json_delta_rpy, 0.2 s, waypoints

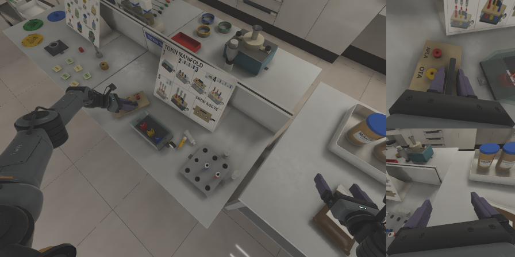R 512 -307 279, 80 17 -58, 21 -98 0, 94. L 529 606 36, 60 -37 -71, -53 -85 0, 30. Base. Head 29 63. Camera 215 31 836, 40 22 -89, 49 -87 0

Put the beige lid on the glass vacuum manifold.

{"right": {"position": {"x": -0.2, "y": -0.1, "z": 0.0}}, "left": {"position": {"x": 1.1, "y": -0.3, "z": -0.9}, "rotation": {"roll": 0.1, "pitch": 0.0, "yaw": 0.1}}, "base": {"forward": -0.1, "left": 0.0, "turn_left": 0.0}, "head": {"pan": 0.1, "tilt": 0.0}}
